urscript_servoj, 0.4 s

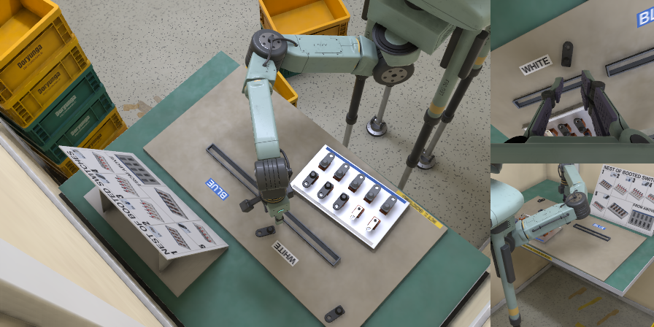R joints 45 108 -84 93 -72 94 75, 748 33 89, -1 0 -100, -43 -90 0, 31. Torso joints 617. Base. Camera 1084 375 1376, -27 -35 -90, -68 73 -8
servoj([0.7906, 1.8765, -1.4735, 1.6255, -1.2496, 1.6492, 1.3044])
rq_move(188)
set_torso([0.617])
set_base([0.000, 0.000, 0.0000])

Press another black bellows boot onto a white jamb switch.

servoj([0.7348, 1.8339, -1.5556, 1.5517, -1.3041, 1.5909, 1.3995])
